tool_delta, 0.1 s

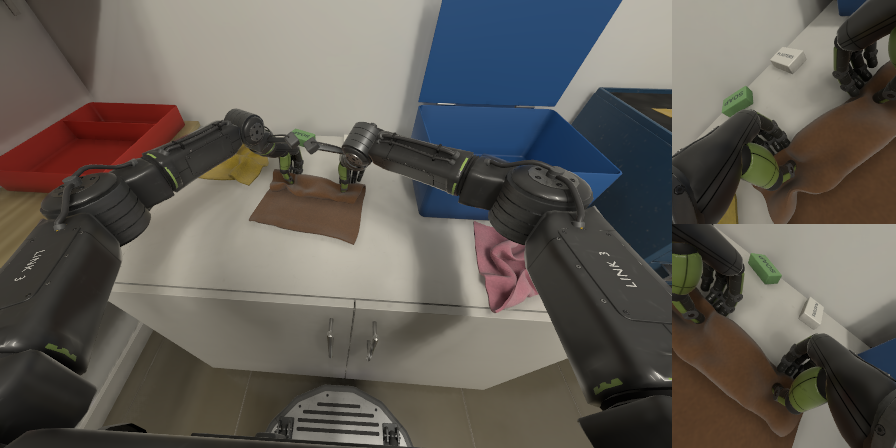R 22 460 546, -9 100 0, 3 0 100, 18, tips 16 34 122, 21 65 124, 4 68 125, -12 65 122, -27 67 109. L -122 463 586, 9 99 -6, -39 -2 -92, 20, tips 16 -32 123, 21 -65 125, 4 -68 125, -13 -65 122, -28 -66 110. Base. Head 3 49. Camera 483, 0 75 66, 100 0 0

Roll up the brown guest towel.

R499500504500500500482t500517495i500491498m500494499r500498499l500498500 L499500504500500500480t501485495i500509498m500505499r500503500l500502500 B500500500 E500500
